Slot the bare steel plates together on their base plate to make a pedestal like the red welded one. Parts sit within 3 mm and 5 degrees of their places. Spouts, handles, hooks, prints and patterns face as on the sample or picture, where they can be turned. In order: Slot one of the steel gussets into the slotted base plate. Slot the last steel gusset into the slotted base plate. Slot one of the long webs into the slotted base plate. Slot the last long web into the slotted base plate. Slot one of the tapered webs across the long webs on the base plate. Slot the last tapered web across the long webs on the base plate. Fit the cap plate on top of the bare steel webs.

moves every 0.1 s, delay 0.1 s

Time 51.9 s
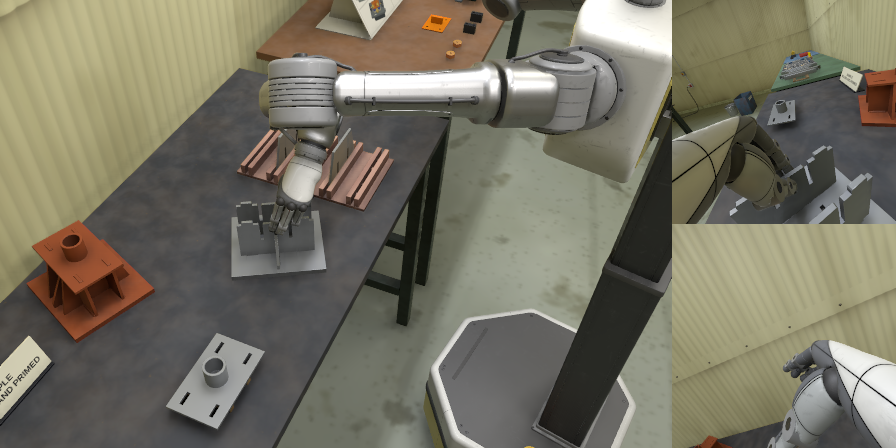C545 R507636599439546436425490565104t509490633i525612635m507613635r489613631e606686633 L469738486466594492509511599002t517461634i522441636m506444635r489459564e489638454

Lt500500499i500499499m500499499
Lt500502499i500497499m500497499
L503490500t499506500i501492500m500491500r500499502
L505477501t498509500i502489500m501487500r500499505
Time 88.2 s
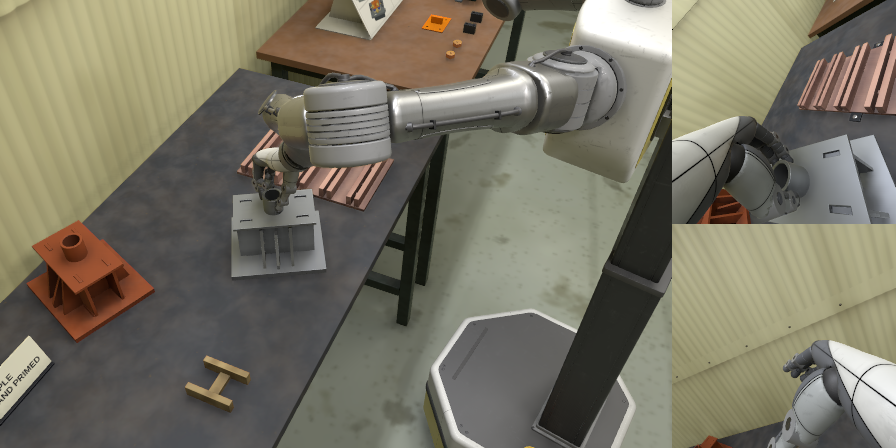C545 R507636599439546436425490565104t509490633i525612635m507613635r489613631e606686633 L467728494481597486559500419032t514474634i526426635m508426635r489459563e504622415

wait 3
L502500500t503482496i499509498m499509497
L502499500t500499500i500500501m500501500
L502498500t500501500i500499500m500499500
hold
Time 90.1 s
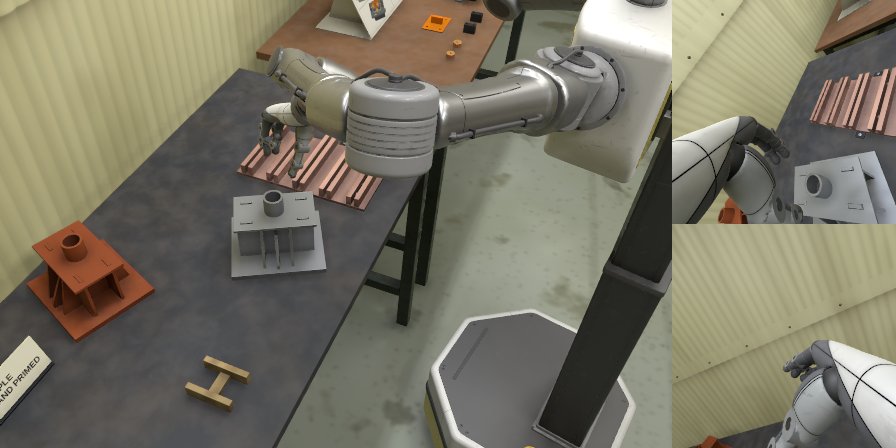C545 R507636599439546436425490565104t509490633i525612635m507613635r489613631e606686633 L474700493480597486559500419062t512488634i526410635m507410635r489457571e516614402

hold
hold
hold
hold
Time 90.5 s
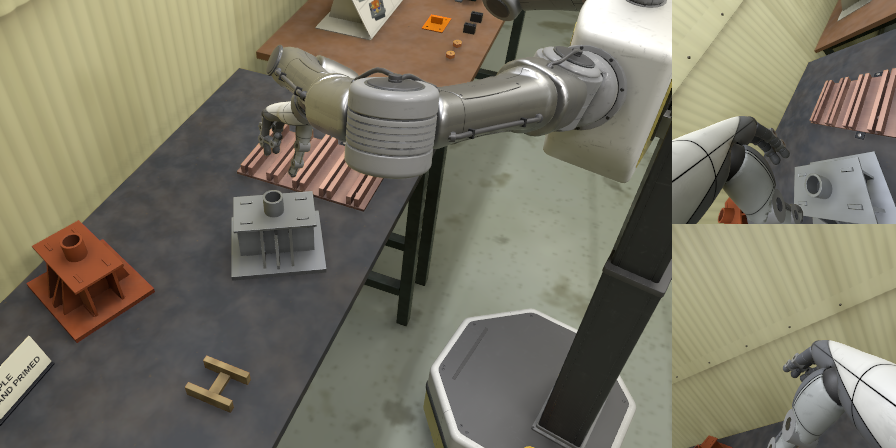C545 R507636599439546436425490565104t509490633i525612635m507613635r489613631e606686633 L474700493480597486559500419062t512488634i526410635m507410635r489457571e516614402

hold
hold
hold
hold
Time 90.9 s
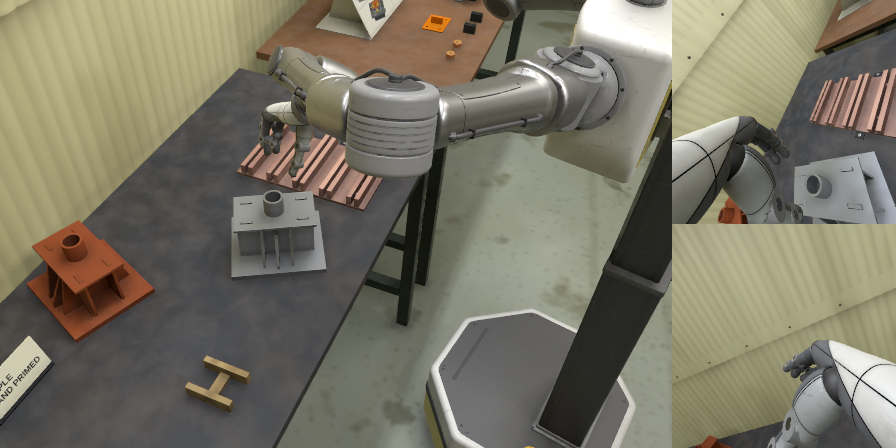C545 R507636599439546436425490565104t509490633i525612635m507613635r489613631e606686633 L474700493480597486559500419062t512488634i526410635m507410635r489457571e516614402

hold
hold
hold
hold
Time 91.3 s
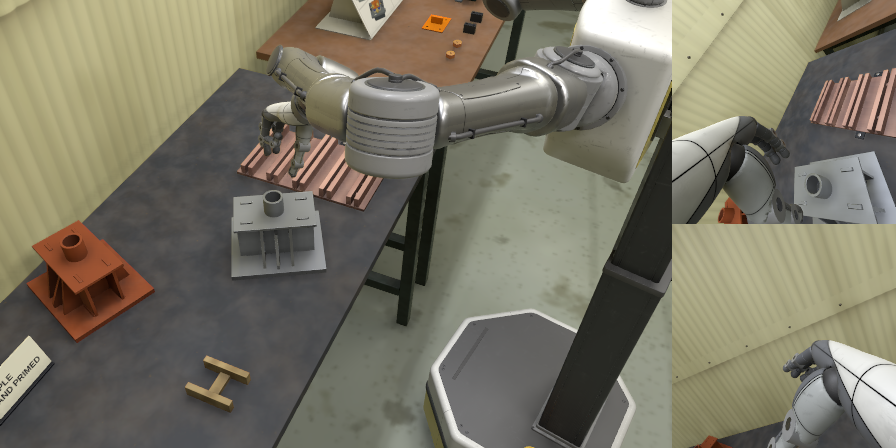C545 R507636599439546436425490565104t509490633i525612635m507613635r489613631e606686633 L474700493480597486559500419062t512488634i526410635m507410635r489457571e516614402

done
